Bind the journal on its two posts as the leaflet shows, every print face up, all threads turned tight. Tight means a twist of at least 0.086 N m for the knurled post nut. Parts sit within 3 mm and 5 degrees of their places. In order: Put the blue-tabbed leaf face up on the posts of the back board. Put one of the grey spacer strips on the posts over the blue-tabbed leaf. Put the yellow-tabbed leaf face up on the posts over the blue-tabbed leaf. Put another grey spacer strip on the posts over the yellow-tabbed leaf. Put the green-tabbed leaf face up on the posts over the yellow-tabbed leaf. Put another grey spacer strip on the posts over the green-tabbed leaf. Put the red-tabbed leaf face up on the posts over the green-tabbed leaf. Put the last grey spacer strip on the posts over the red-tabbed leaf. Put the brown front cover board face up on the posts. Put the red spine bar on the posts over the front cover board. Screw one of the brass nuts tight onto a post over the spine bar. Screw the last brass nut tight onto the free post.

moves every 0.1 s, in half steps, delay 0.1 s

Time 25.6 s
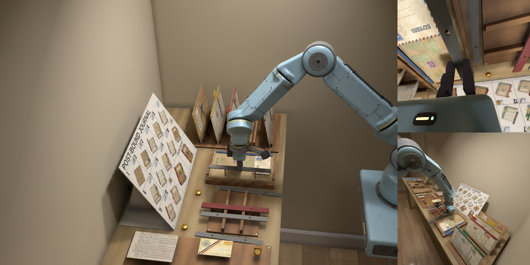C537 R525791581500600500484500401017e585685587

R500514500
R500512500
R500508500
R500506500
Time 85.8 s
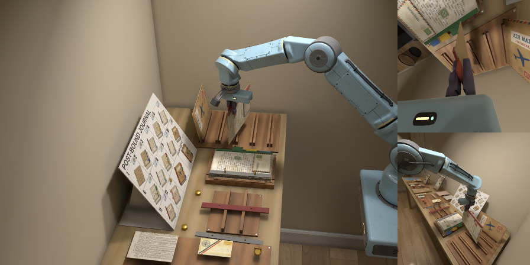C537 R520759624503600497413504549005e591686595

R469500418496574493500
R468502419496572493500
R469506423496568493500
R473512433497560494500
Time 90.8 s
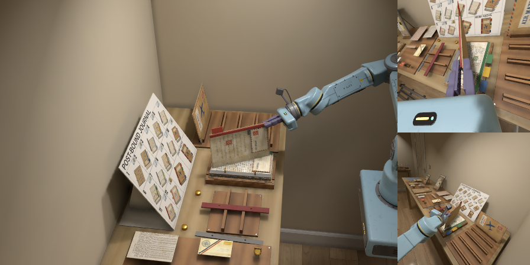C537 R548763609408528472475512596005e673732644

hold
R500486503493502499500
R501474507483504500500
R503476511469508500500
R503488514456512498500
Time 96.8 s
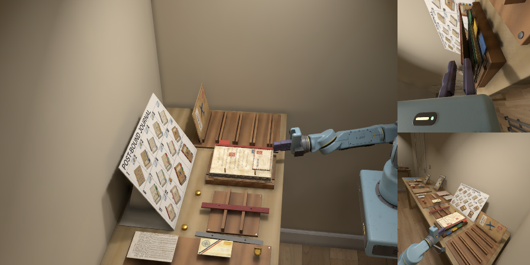C537 R559791611400503491502599515014e690793629

R517474503503494500513
R486462472514474506500
R456452439528452511500
R438452418538436516500
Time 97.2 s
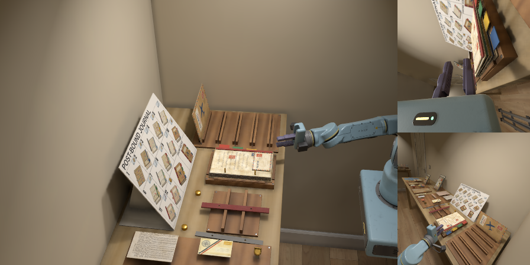C537 R559785608402501478496597523027e692784632

R437460405544426519500
R440474399548422523500
R445486399548420526500e343430523
R450496404548420529500e339444505
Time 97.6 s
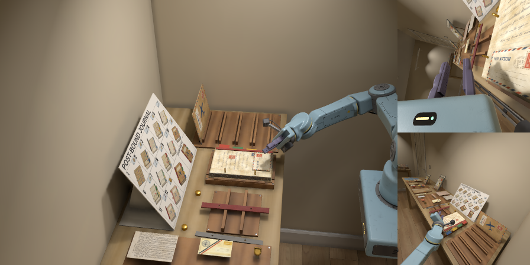C537 R545777584434507425457579544027e656761645

R454504408547422530500e336446488
R458512412547422530500e336448471
R459518419547424533500
R457524422545422537500
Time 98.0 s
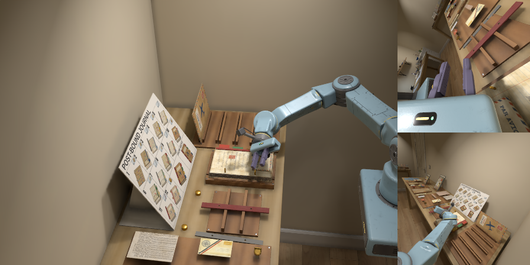C537 R536779568476525406422553534027e629752643

R455528426545422540500
R451530430544424541500e356448406
R448530436542426543500e365454392
R441530438544424544500e378456379
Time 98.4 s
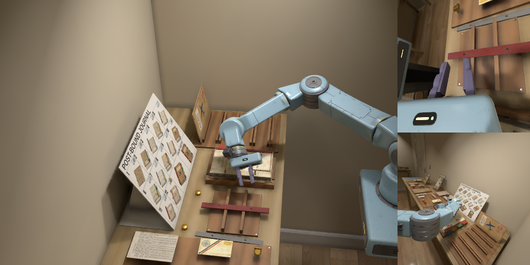C537 R525786553517555418402520493027e594741626

R435528437542424545500e389456368
R430526437538426547500
R425524436538426550500
R420518430538426550500
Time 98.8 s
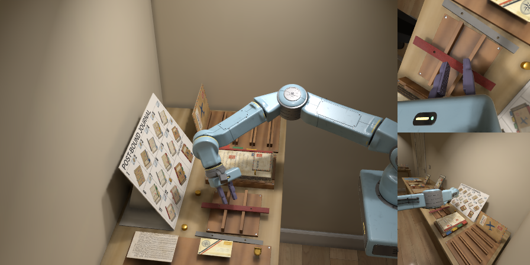C537 R510791539530584455419498442027e570732598

R415512426538428550500
R414508425535430550500
R420506428531436548500e474498388
R446516452520458531500
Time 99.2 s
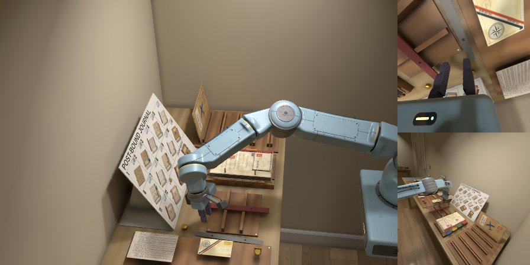C537 R490793521507600496469498405027e557726561

R477526480510482516500
R493522499503496506500
hold
hold
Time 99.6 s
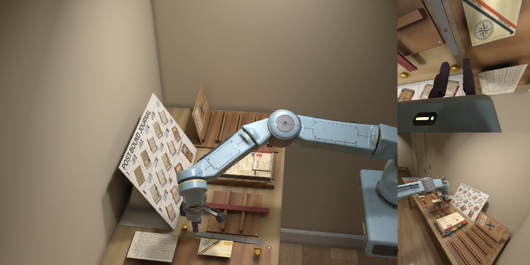C537 R486796518500600500477500403027e556728557

hold
R503506503
R504514507500498500500
R504522513
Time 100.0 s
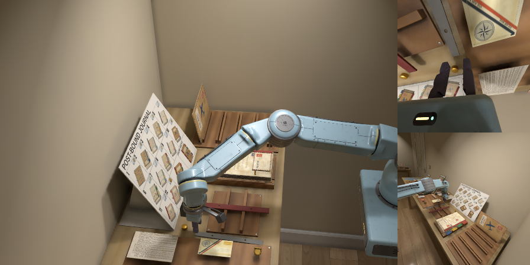C537 R487797519500600500477500403027e556728558

R504528516499498501500
R503530508
R501528501
R501526499
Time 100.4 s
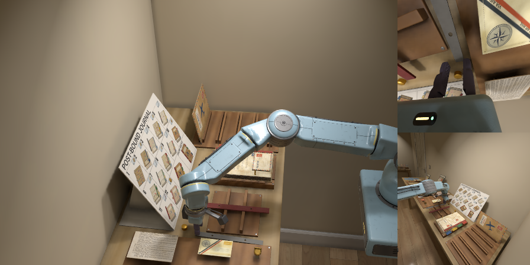C537 R487803521500600499479499402027e556730561

R501520501
R499512501
R499508499
hold
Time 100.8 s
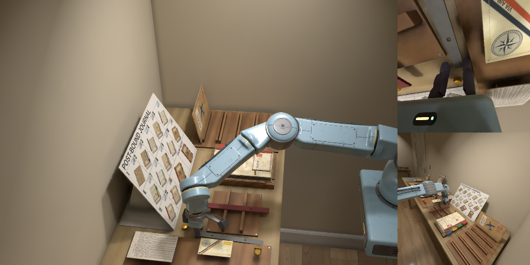C537 R487807521500600500479499402027e556733560

hold
R500500500500500500473
hold
hold
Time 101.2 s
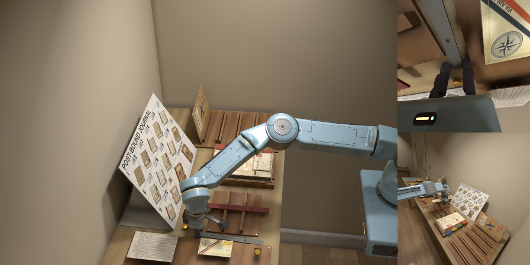C537 R487807521500600500479499402023e556733560

hold
hold
hold
hold
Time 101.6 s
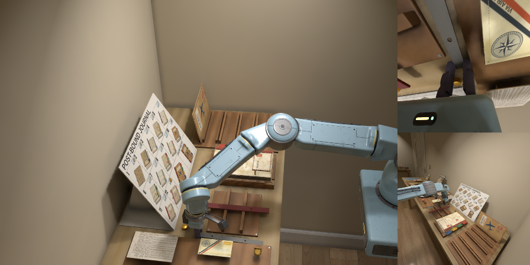C537 R487807521500600500479499402017e556733560

hold
R500482500
R500464503
R504448516e507470518
R507446533
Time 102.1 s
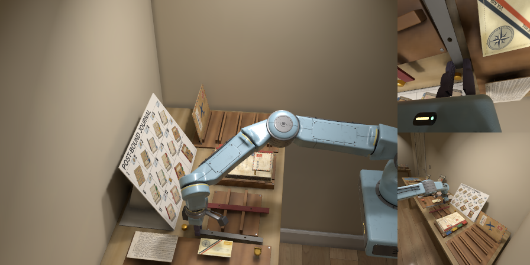C537 R488802521499600500478500402017e556731560

R514462565500498500500
R519480591
R522494605500498500500e528484585
R524498606499496499500
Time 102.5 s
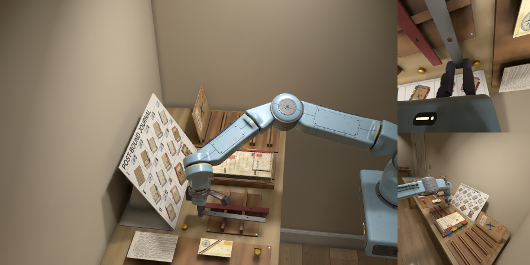C537 R491795537499600500479500402017e560723572

R522502605500496500500
R521506603500496500500
R519516588e528506560
R515524569
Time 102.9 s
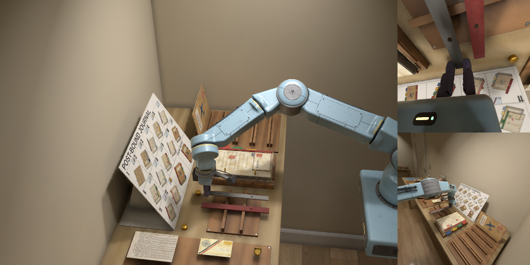C537 R496796562500600499483499402017e569721592

R508526540
R503520511500500500510
hold
hold
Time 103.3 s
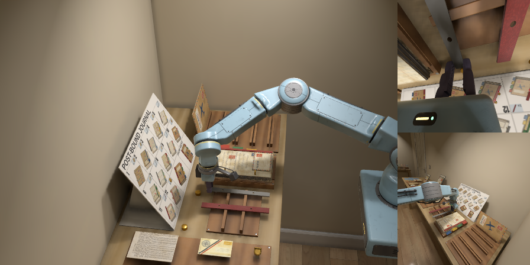C537 R498801567500600499483499402022e570724595

R499500499
hold
hold
hold
R510494496
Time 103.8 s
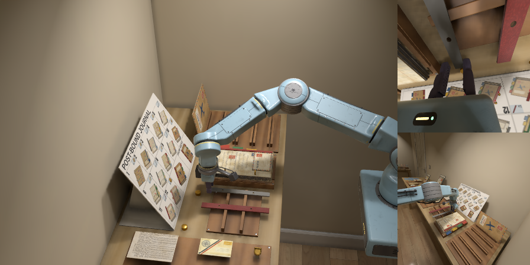C537 R498801567500600499482499402027e570724595

R524488490
R544488487
R558492488
R567498488e531476534
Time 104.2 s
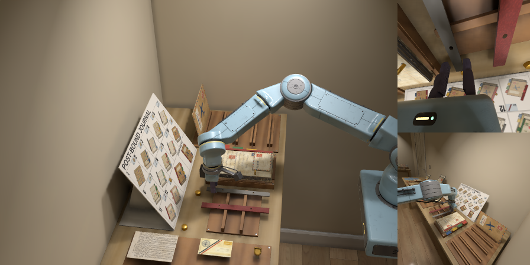C537 R503799565500600499482499402027e573720598

R569498488e531480534
R565502489e528480528
R557504492e523482520
R534510497e513496513
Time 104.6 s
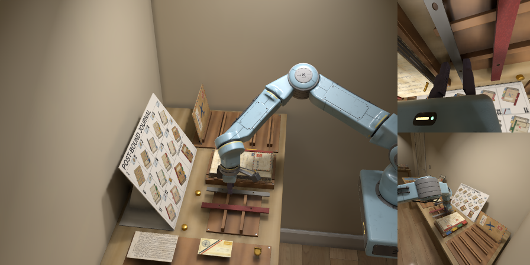C537 R519799562499600499482499402027e581714605

R513512501e503506506
R501510501501500499500e499506501
hold
hold
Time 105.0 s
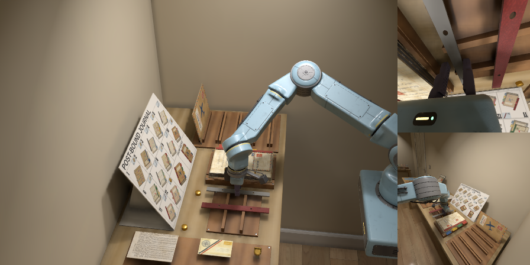C537 R522801562500600500482500402027e581714606

hold
R500500500500500500473
hold
hold
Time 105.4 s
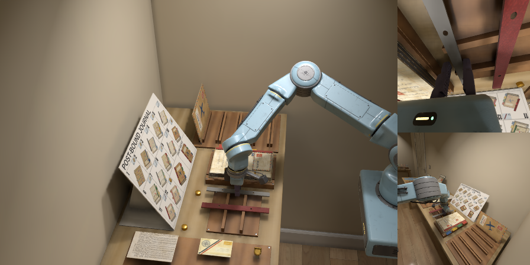C537 R522801562500600500482500402019e581715606

hold
hold
hold
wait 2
R500484500
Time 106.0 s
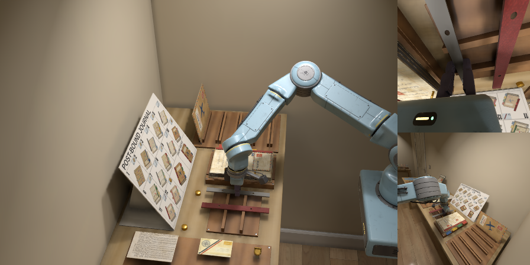C537 R522801562500600500482500402017e581714606

R500464500
R501446510
R503440525
R508460548e532478524
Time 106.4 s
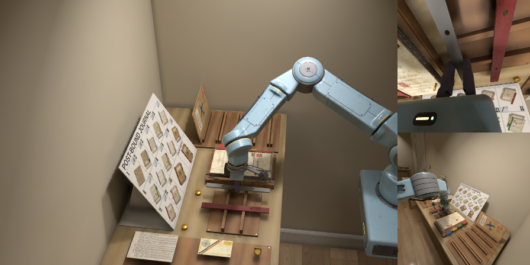C537 R522794563500600500483500402017e583710606

R510486561
R508500554
R507502535
R503500517
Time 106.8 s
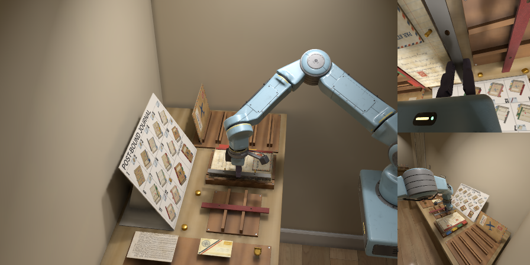C537 R524789574500600500482500402017e589706611

R500500506
hold
hold
R501502507500498500500
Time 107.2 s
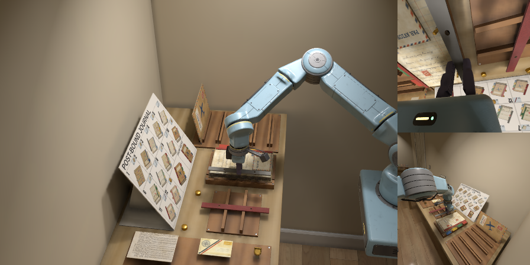C537 R524789576500600500482500402017e590706612

R503504514
R503506523499498501500
R504508524
R503512517500498500500
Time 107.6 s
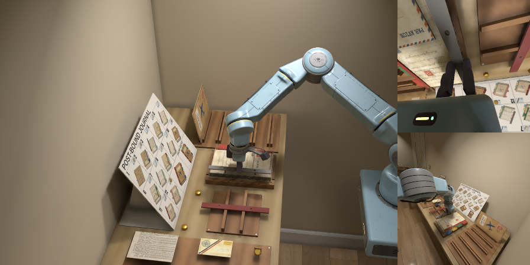C537 R525790580500600499484499401017e592707613

R501516504
R500516500e496514504
R500512500e497516506
R500508500e499508501
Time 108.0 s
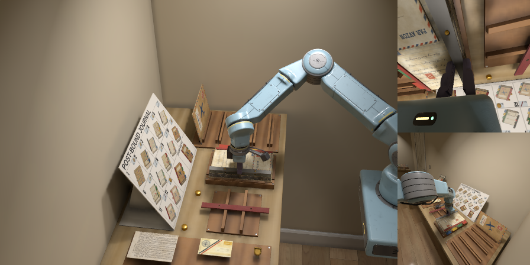C537 R525793581500600500485500401017e592708615

R500504500e499502499
R500502500
hold
hold
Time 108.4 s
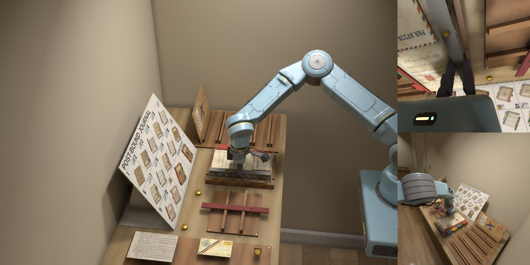C537 R525794581500600499485499401017e592710615

hold
R500506500
R500512500500500500510
R500510500500500500509
hold
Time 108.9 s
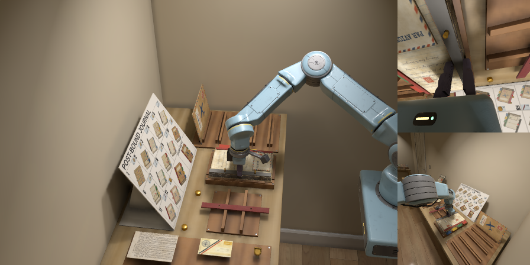C537 R525796581500600500485499401027e591711615

hold
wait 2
R500486497
R497470500500502503509
R486450520499516507500
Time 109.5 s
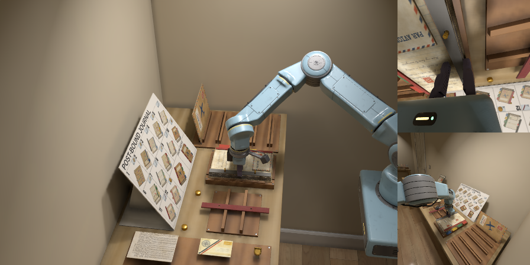C537 R525795581500600499485499401026e591710615

R474438545494532511500e530480516
R460436571493546518500e537488526
R450440586491558523500e537494526
R447440592490562524500e532496521
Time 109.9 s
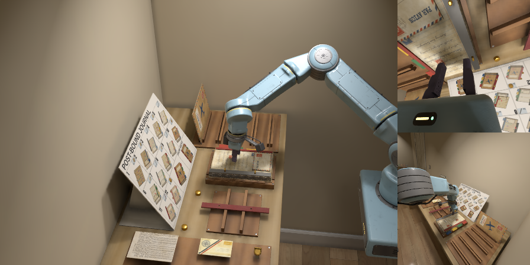C537 R520782590490599498464494407035e597705618

R447440595490564527500e525496517
R446440596490564527500e518498513
R446444596490562527500e508502509
R446454596491564525500e501508504
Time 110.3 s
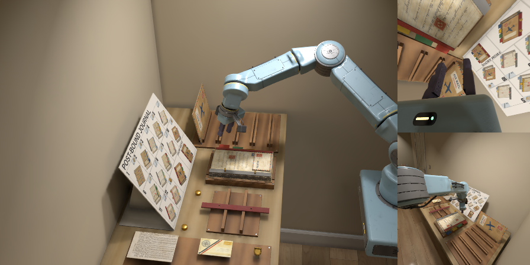C537 R508769610470595500427477435035e603705621

R449464596491564525500
R447478597490564527500
R447488597490562527500
R454498585491554523500
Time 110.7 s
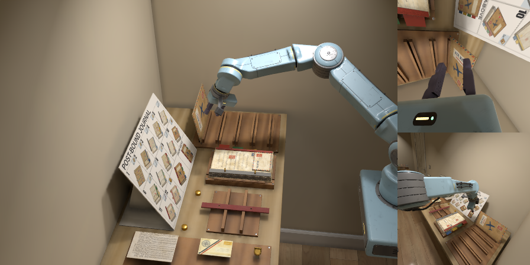C537 R497761632454588512412458478035e601707622

R463500571493548518500
R474500548496534513500e475524491
R484502530499520507500
R491502514501508504500
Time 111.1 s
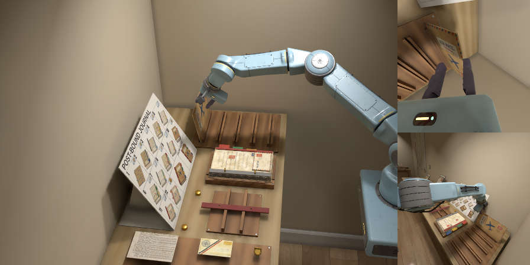C537 R488760648448582525418445512035e594714619

R499502504501502501500
hold
hold
hold
R499500499e497488492
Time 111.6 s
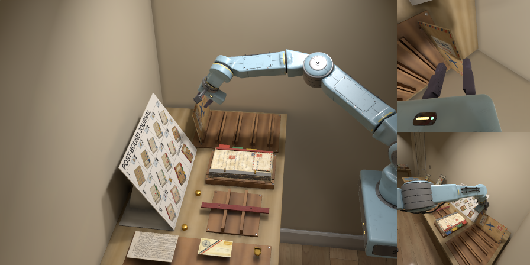C537 R488760649448581526419444514035e594714619

Re492476483
Re492472480
Re492474480
Re493474479
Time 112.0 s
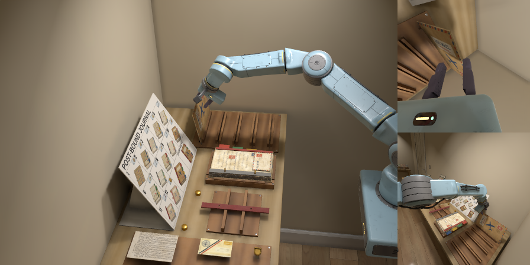C537 R487760649448581526419444514035e592709615

Re490478479
Re492478477
Re489480477
Re489482477
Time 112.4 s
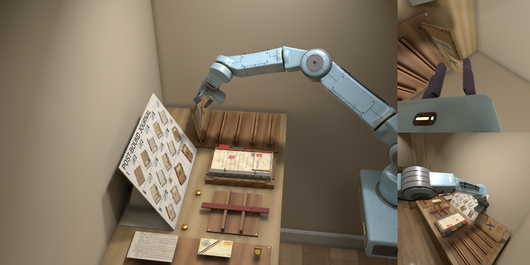C537 R487760649448581526419444514035e590704611

Re489484477
Re489486477
Re487488476
Re487488476
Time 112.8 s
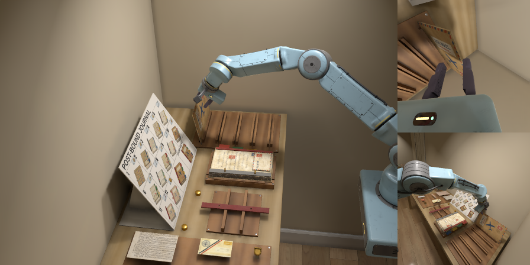C537 R488760649448581526419444514035e588702607

Re486488477
Re486490477
Re487492479
Re487494479
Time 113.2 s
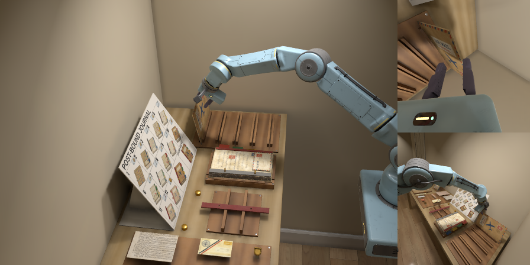C537 R488760649448581526419444514035e585699602

Re486496477
hold
hold
hold
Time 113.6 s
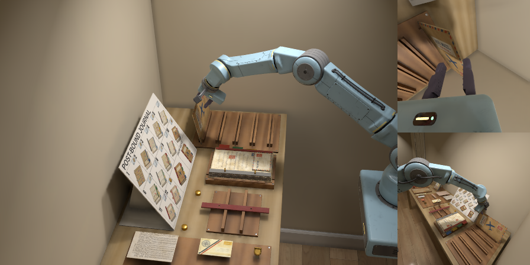C537 R488760649448581526419444514035e583698598

R494510503
R489524503
R482538504
R479544504
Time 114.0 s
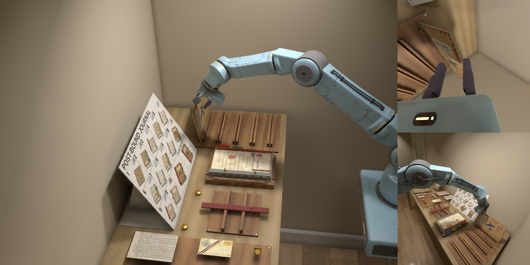C537 R486764650448582526419444514035e581703598

R482544504501500499500
R490534504500500497500
R506520500499500487500
R524510496497500477482
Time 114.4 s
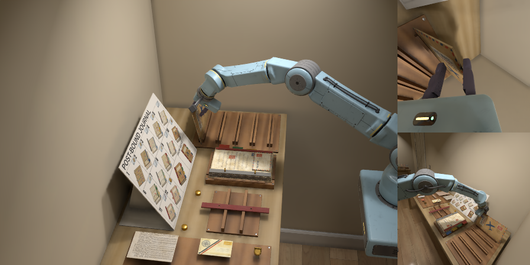C537 R483772651450583526417446514035e577710599

R533506493494500472500
R537506495494500469500
R540506495495500466500
R538504493495500466500
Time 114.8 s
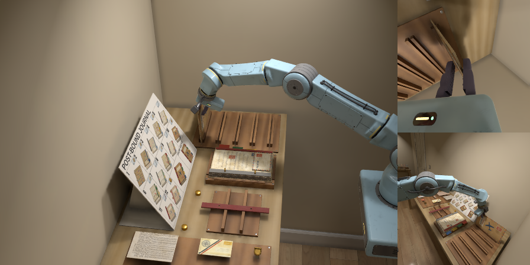C537 R489773650467591523409463515017e575712597

R531502494496500473500
R521504496497500480500
R511500497499500490500
hold
